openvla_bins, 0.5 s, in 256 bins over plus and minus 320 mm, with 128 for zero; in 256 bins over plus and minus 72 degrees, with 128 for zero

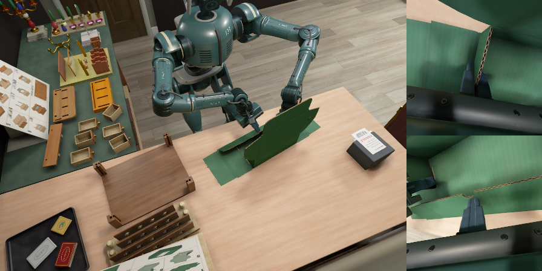R 247 -31 1121, 50 60 62, -79 61 5, 0. L 395 -19 1145, 17 72 67, -86 44 -25, 2. Base. Camera 968, -5 -57 -82

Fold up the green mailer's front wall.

115 110 131 130 114 131 0 128 128 128 128 128 128 0 128 128 128
